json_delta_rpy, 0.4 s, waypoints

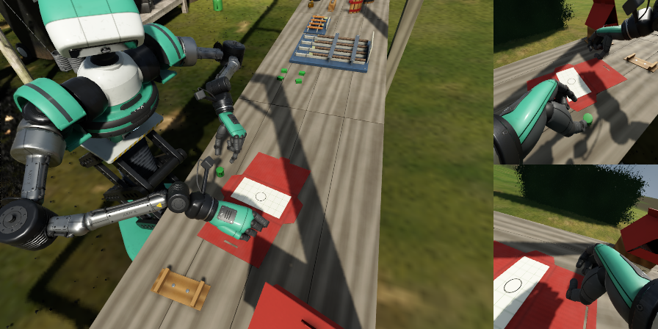R 642 -122 888, 20 42 -88, 97 3 23, 14, tips 17 26 107, 17 66 108, 6 43 75, -10 40 66, -21 39 60. L 441 43 897, -6 -52 -85, -99 12 -1, 29, tips 15 -16 124, 15 -77 126, 6 -43 74, -10 -41 66, -22 -39 60. Base. Camera 840 -454 1537, -36 57 -74, 86 51 -3

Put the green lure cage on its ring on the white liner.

{"right": {"position": {"x": 4.5, "y": -10.3, "z": -2.2}, "rotation": {"roll": 3.6, "pitch": 2.6, "yaw": -5.7}, "grip": 0.12, "thumb": {"thumb_x": 0.7, "thumb_y": 1.9, "thumb_z": -0.4}, "index": {"index_x": 0.4, "index_y": -1.3, "index_z": -0.5}, "middle": {"middle_x": 0.0, "middle_y": 0.0, "middle_z": -0.9}, "ring": {"ring_x": 1.0, "ring_y": 0.0, "ring_z": 0.0}, "little": {"little_x": 0.0, "little_y": 1.0, "little_z": -0.5}}, "left": {"position": {"x": -1.7, "y": 1.0, "z": -7.1}, "rotation": {"roll": 1.4, "pitch": -0.2, "yaw": -0.9}, "grip": 0.31, "thumb": {"thumb_x": 0.1, "thumb_y": 0.1, "thumb_z": 0.0}, "index": {"index_x": 0.0, "index_y": -0.4, "index_z": -0.2}, "middle": {"middle_x": 0.0, "middle_y": -0.1, "middle_z": -0.4}, "ring": {"ring_x": 0.0, "ring_y": 0.0, "ring_z": 0.1}, "little": {"little_x": 0.8, "little_y": -0.5, "little_z": -0.6}}, "base": {"forward": 0.1, "left": -0.1, "turn_left": 0.0}}
